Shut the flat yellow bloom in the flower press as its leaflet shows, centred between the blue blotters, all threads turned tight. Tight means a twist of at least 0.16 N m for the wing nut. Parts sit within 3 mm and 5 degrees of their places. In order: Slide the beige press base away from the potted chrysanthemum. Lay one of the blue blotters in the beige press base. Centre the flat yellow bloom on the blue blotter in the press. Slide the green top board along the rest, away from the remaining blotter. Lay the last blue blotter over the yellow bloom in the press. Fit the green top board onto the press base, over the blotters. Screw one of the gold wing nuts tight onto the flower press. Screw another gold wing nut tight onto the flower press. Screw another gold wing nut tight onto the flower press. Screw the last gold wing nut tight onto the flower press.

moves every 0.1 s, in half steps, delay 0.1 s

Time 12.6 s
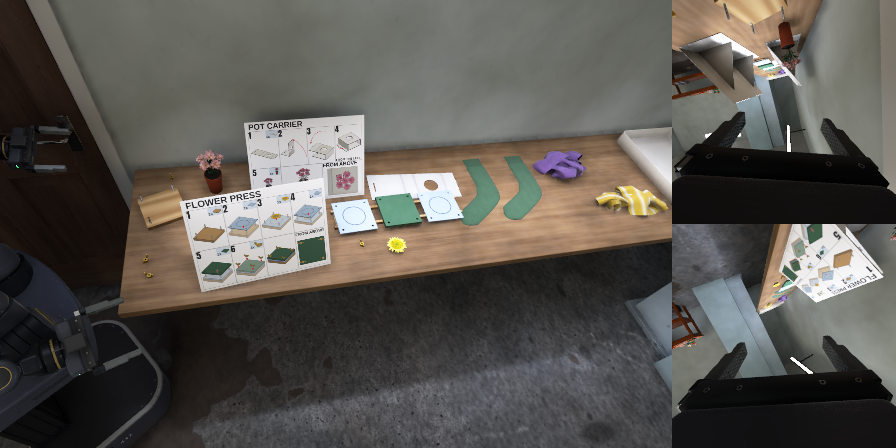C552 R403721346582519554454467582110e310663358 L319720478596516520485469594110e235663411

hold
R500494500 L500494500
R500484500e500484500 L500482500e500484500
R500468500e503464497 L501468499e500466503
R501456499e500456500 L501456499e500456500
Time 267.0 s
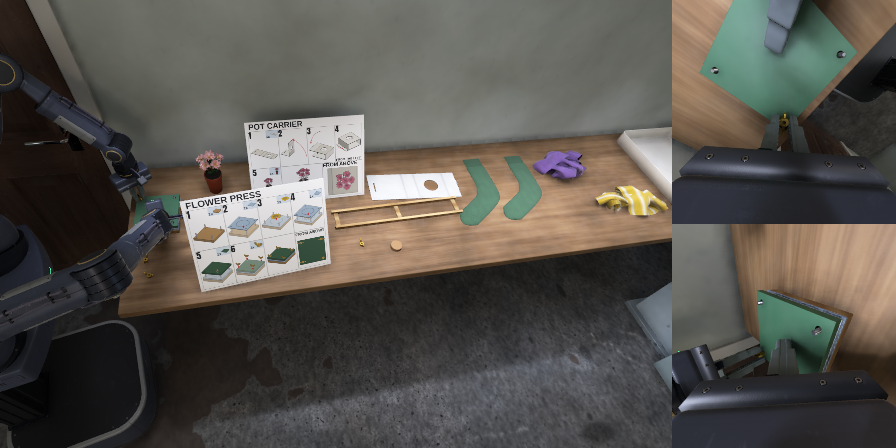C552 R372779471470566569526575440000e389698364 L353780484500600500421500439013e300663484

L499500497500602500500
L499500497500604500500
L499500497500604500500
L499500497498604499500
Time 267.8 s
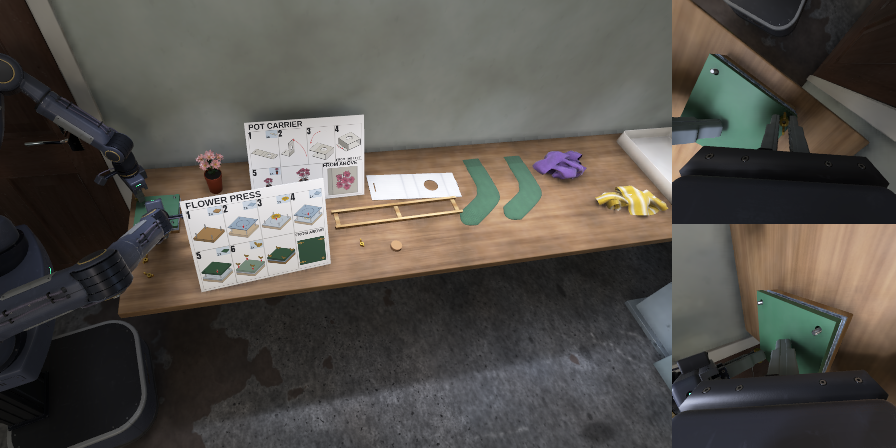C552 R372779471470566569526575440000e389698364 L353780484500600500439500579013e294670492

L499500497500596500530
L499498497500558500500
L499498497500520500500
hold
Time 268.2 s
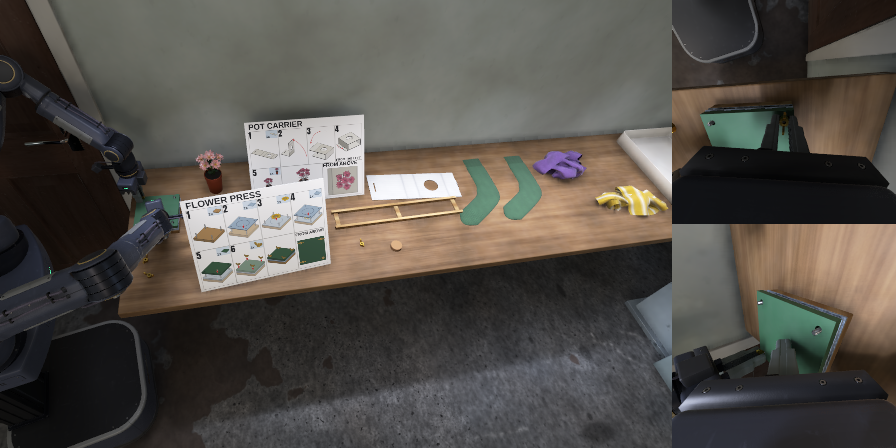C552 R372779471470566569526575440000e389698364 L353780484500600500499500600013e291673495

L499498497500500500500
hold
L501498498500492500500
L501498498500454500500
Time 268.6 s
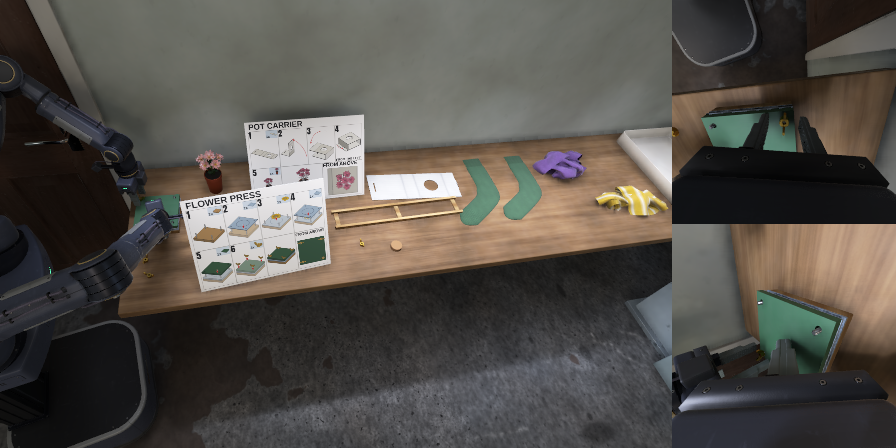C552 R372779471470566569526575440000e389698364 L353780484500600500501500600043e291673495

L499498497500412500500
L498498499500394500500e511486487
L499498497500390500500
L499498497500390500500
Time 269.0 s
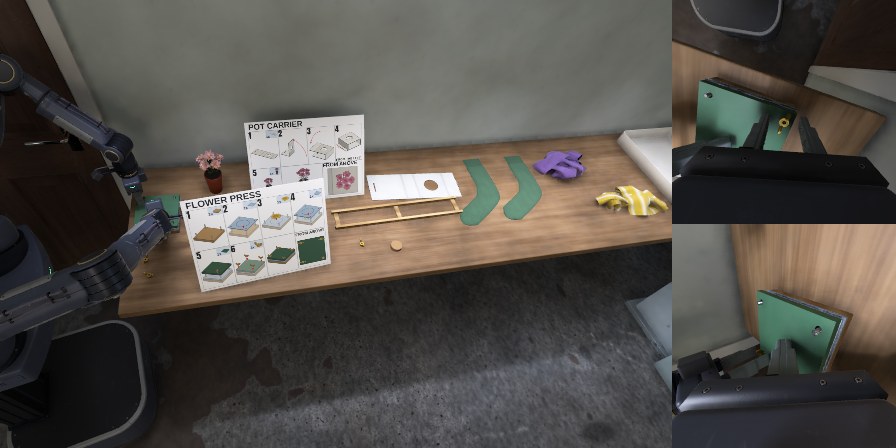C552 R372779471470566569526575440000e389698364 L353780484500600499448501586043e293671493

L501498498500390500500
L499500497500388500500
L499498497502390501500
L499498497500390500500
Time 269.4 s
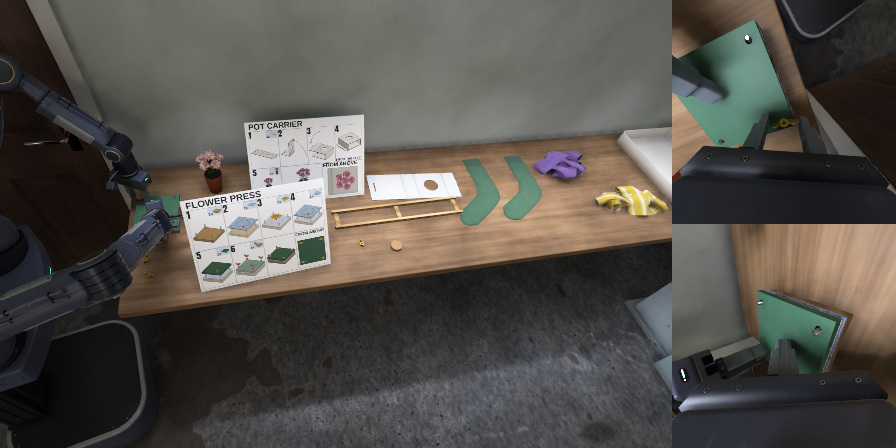C552 R372779471470566569526575440000e389698364 L353780484500600499402501518043e296666488

L499498497500390500500e515490486
L498498499499390502500
L498498499499390502500
L501498498500390500500
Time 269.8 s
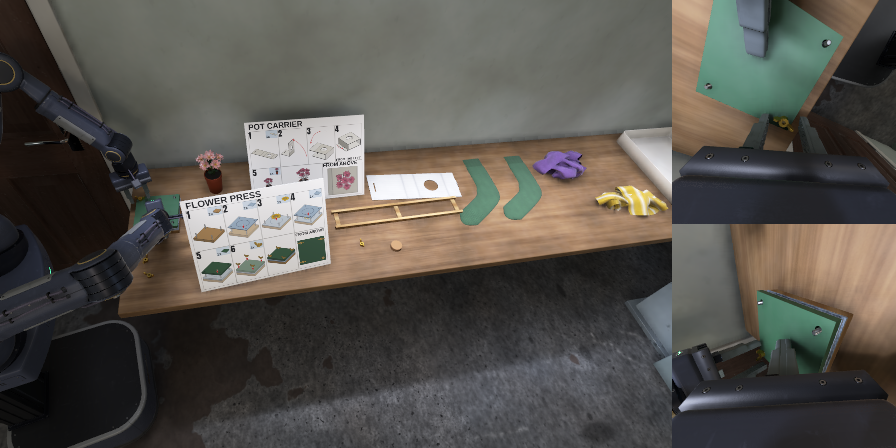C552 R372779471470566569526575440000e389698364 L353780484500600500421500439043e300663484

L499498497500390500500
L499498497500390500500
L499498497500390500500
L499498497500392500500
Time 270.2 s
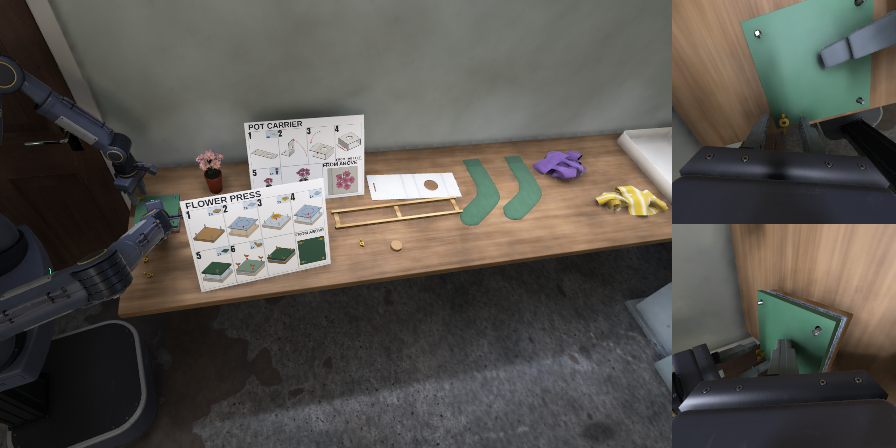C552 R372779471470566569526575440000e389698364 L353780484500600499493500400043e304659479

L499498497499392502500
L499498497499390502500
L499500497500388500500
L498500499500390500500
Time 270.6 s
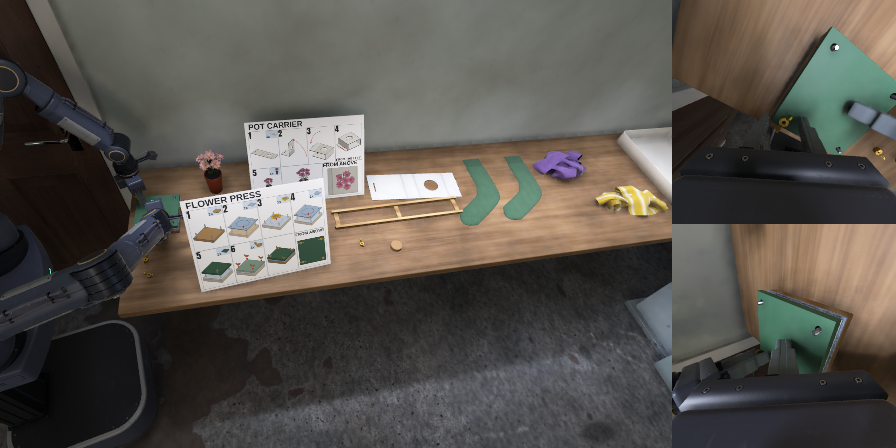C552 R372779471470566569526575440000e389698364 L353780484500600499568500427043e309657473

L498498499500390500500e521496476
L501498498500388500500
L499498497500390500500
L499498497500390500500
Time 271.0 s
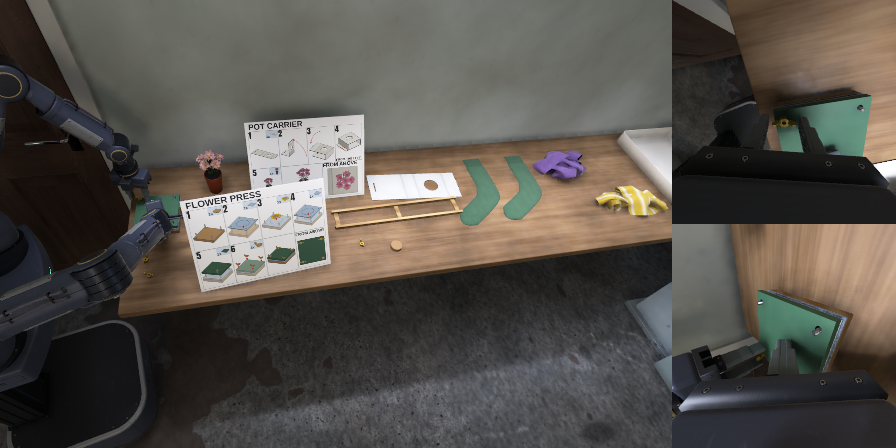C552 R372779471470566569526575440000e389698364 L353780484500600499600500502043e313655467

L499498497499392502500
L499498497499390502500
L498498499502390501500e523500470
L498498499502392501500
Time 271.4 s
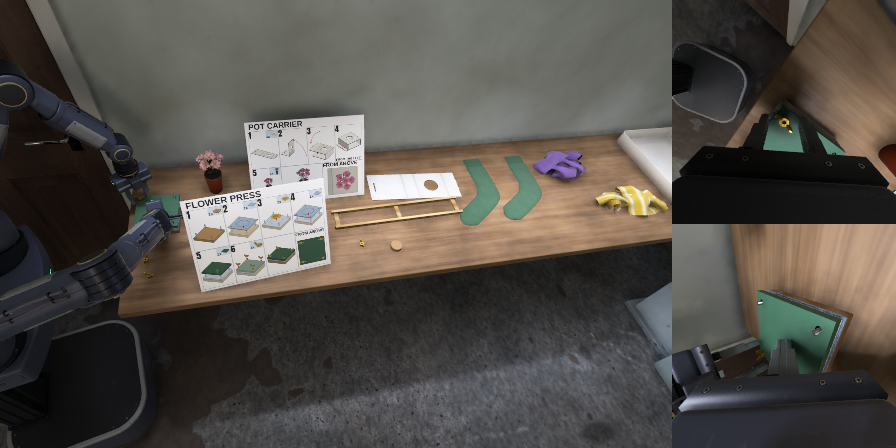C552 R372779471470566569526575440000e389698364 L353780484500600499565501576043e319654460

L499500497500398500500
L501498498500438500500
L498498499500476500500
hold
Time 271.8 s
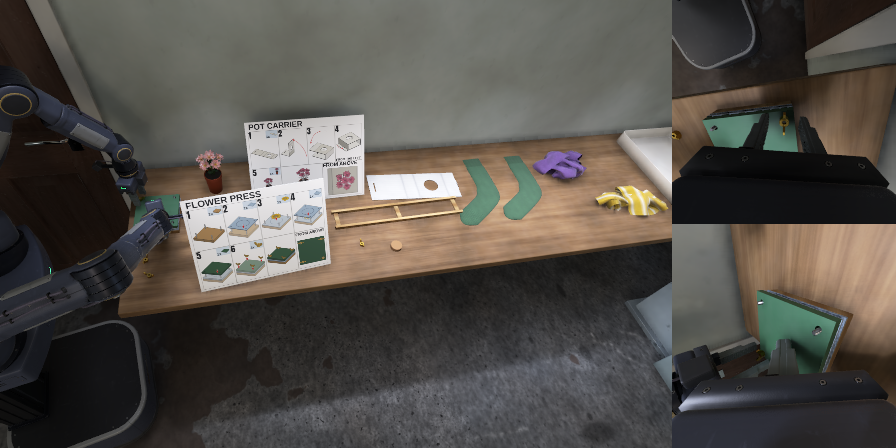C552 R372779471470566569526575440000e389698364 L353780484500600500502500600043e323655454

L498500499500502500460
L499500497500502500460
L499498497500500500460
hold
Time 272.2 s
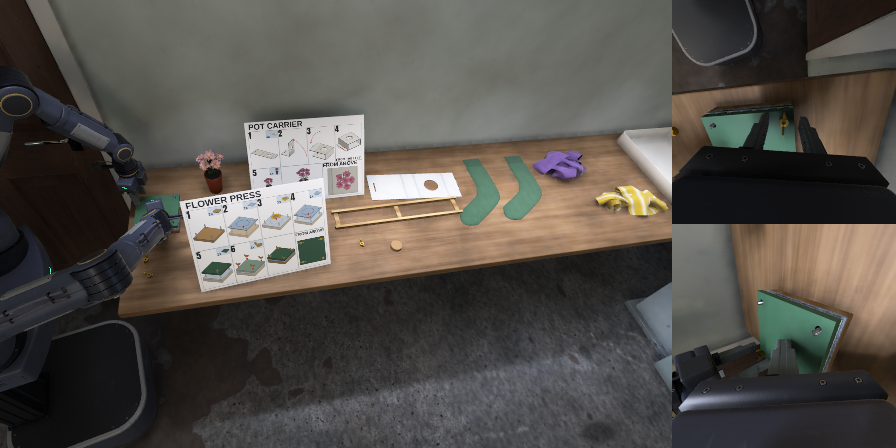C552 R372779471470566569526575440000e389698364 L353780484500600499501501600043e323655454

L499498497500500500460
hold
hold
hold
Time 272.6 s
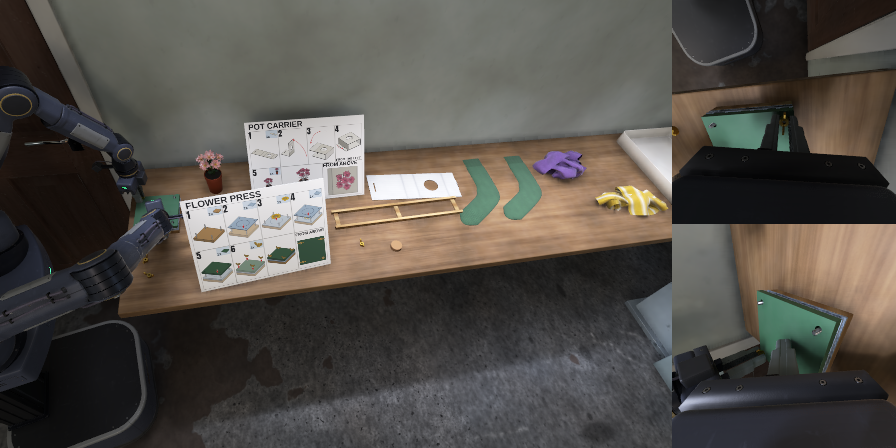C552 R372779471470566569526575440000e389698364 L353780484500600499500501600013e323655454

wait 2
L499500497500546500500
L499500497500592500500
L499500497501608498500
L499500497501608498500
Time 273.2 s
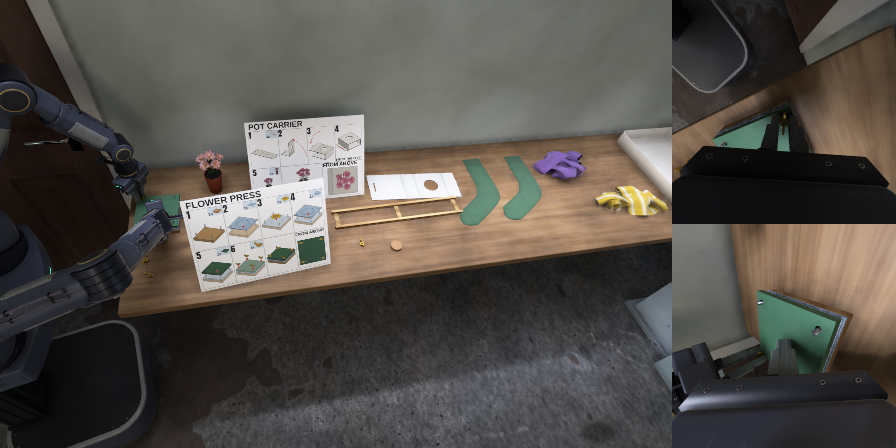C552 R372779471470566569526575440000e389698364 L353780484500600500543501590013e321654457

L499500497500606500500
L499500497500608500500
L499500497500608500500
L499500497500606500500e474508537
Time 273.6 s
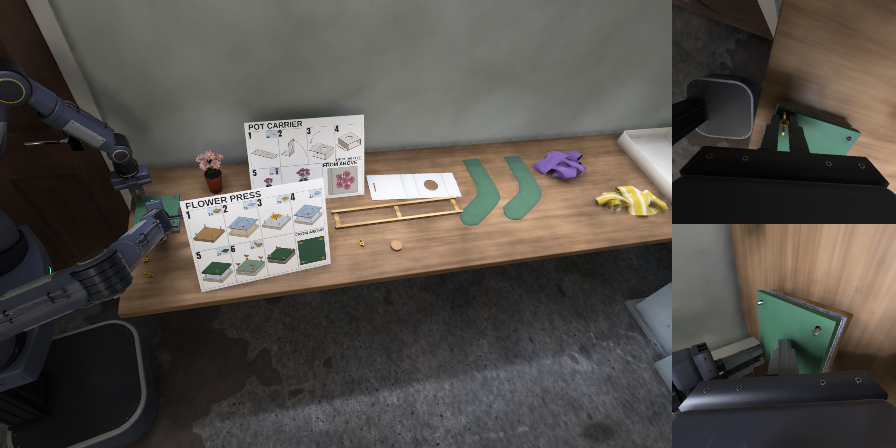C552 R372779471470566569526575440000e389698364 L353780484500600500595500531013e316655464

L499500497498608499500
L499500497498608499500
L499500497501606498500
L499500497501606498500
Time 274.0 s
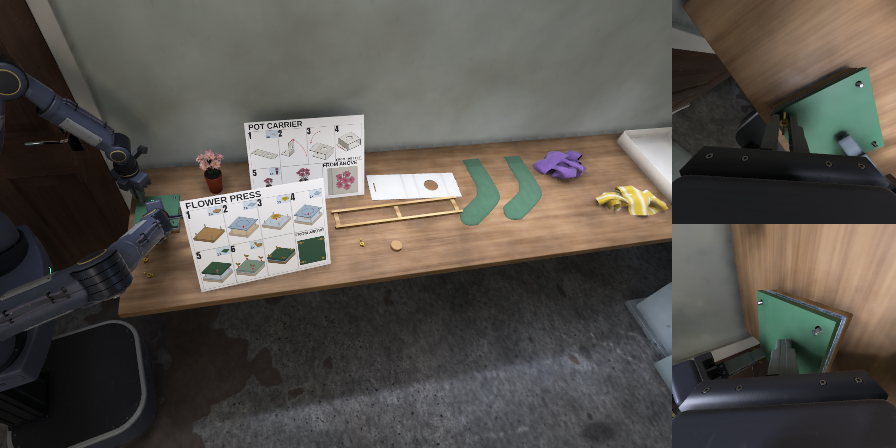C552 R372779471470566569526575440000e389698364 L353780484500600500587500451013e310656471

L499500497500606500500
L499500497500610500500
L499500497498608499500
L499500497498606499500
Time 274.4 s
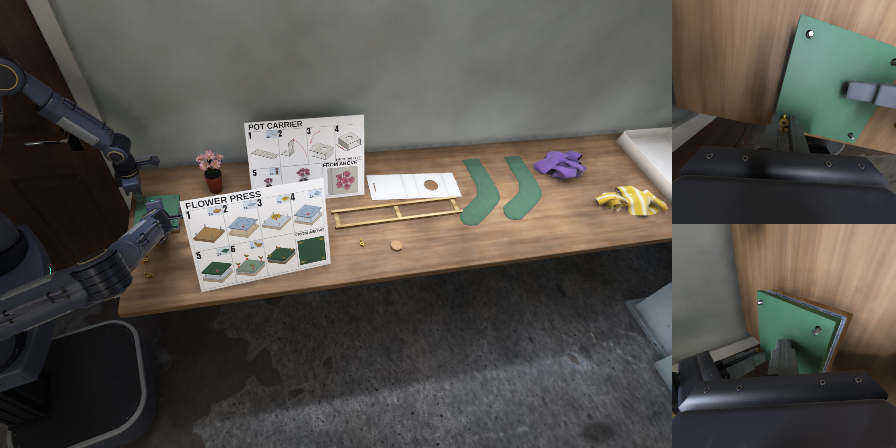C552 R372779471470566569526575440000e389698364 L353780484500600500525500403013e306658476

L499500497500608500500
L499500497500606500500
L499500497500606500500
L499500497500608500500
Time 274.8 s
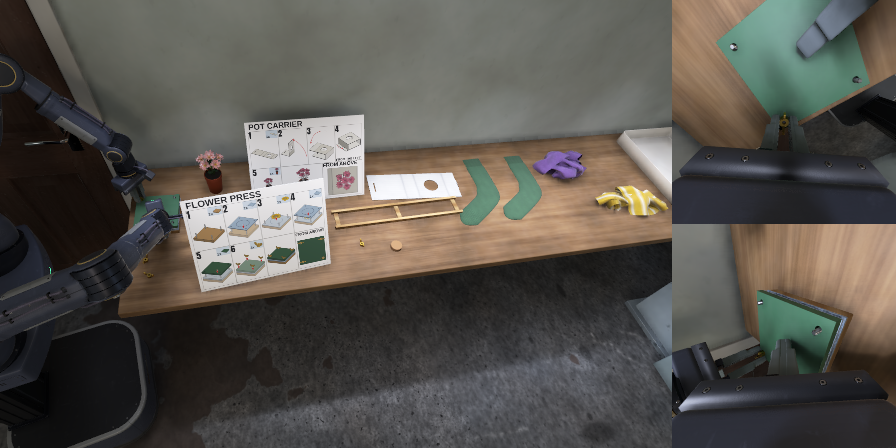C552 R372779471470566569526575440000e389698364 L353780484500600500447500415013e302661481

L499500497500608500500
L499500497500606500500e482522527
L499500497498606499500
L499500497498606499500
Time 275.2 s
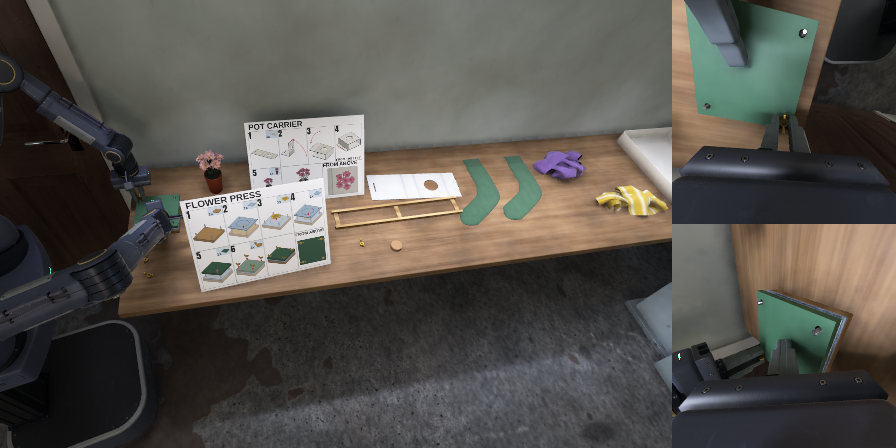C552 R372779471470566569526575440000e389698364 L353780484500600500402500481013e298665486

L499500497500608500500
L499500497501608498500
L499500497501606498500
L499500497500608500500
